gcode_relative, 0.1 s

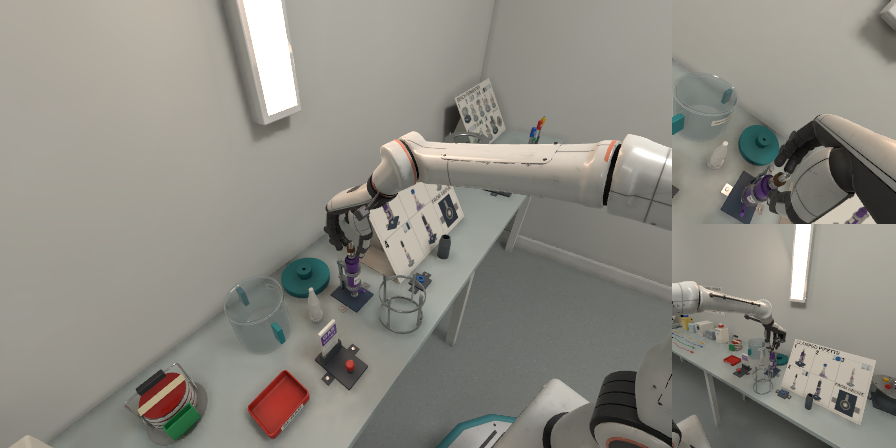R 627 123 197, -1 0 -100, 98 21 -1, 37, tips 22 38 177, 34 96 178, 9 96 178, -14 57 94, -30 55 85. Base. Camera 159 446 702, 68 -42 -60, -57 -81 -9

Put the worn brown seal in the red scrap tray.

G91 G1 X0.0 Y0.0 Z0.0 A0.0 B0.0 C0.0 S35.4
M100 (thumb) -0.1 0.9 0.0
M100 (middle) 0.0 -2.0 0.0
